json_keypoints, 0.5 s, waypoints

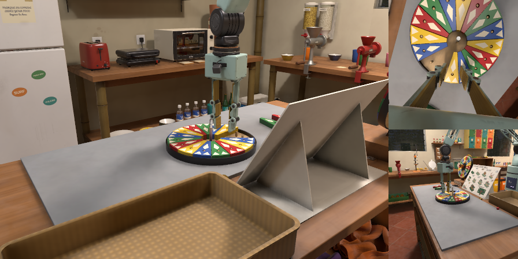R 812 -118 68, 0 0 -100, 95 32 0, 46. Base. Camera 6 592 431, 76 -55 -34, -59 -81 -1
{"arm": {"points": [811.6, -118.1, 187.5, 780.2, -129.0, 67.6, 842.8, -108.0, 67.5]}, "base": [0.0, 0.0, 0.000]}

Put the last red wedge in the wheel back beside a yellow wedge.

{"arm": {"points": [811.4, -118.6, 195.3, 772.7, -132.0, 75.3, 850.1, -106.0, 75.2]}, "base": [-0.1, 0.0, 0.000]}
